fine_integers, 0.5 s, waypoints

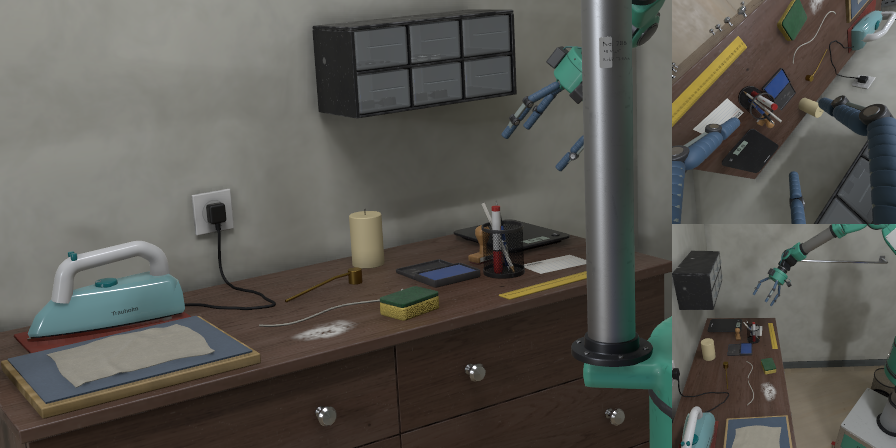R 863 395 262, 12 64 -76, -76 56 35, 128. Camera -1256 156 631, 93 28 -23, 27 -96 -7
86251,39468,26233,-10541,24155,7998,12762

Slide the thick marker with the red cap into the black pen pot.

done
